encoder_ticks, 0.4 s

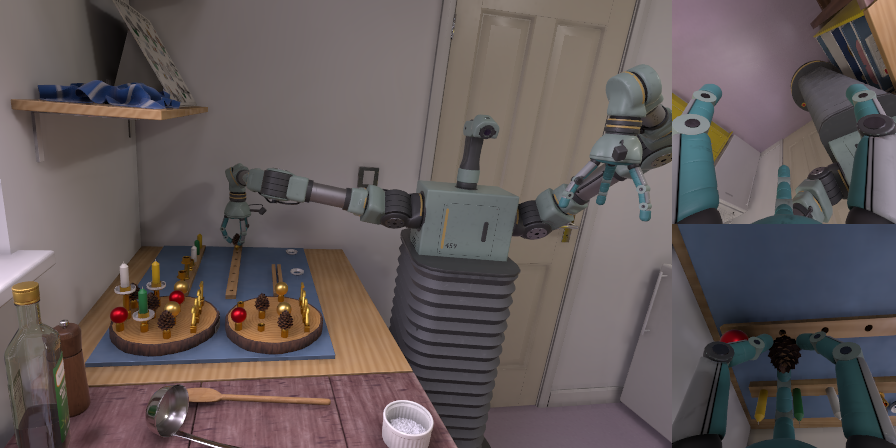R joints 137 77 54 68 46 100 24, -153 -752 78, -1 0 -100, 92 -39 -1, 32, tips 0 -23 146, 21 13 146, -21 12 146. L joints 142 29 -104 82 -100 139 -89, 420 165 418, 0 0 -100, 0 -100 0, 142, tips 0 82 147, 71 -41 147, -71 -41 147. Torso joints 343. Base. Camera 1285 -412 568, -96 1 -27, -1 100 8
3604,2929,2667,2825,2576,3191,2321,32,0,-23,146,21,13,146,-21,12,146,3662,2372,870,2975,910,3634,1040,142,0,82,147,71,-41,147,-71,-41,147,343,0,0,2048

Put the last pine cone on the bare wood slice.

3534,2748,2786,2985,2511,3153,2355,17,0,-9,140,4,3,138,-6,3,138,3662,2372,870,2975,910,3634,1040,142,0,82,147,71,-41,147,-71,-41,147,343,0,0,2048
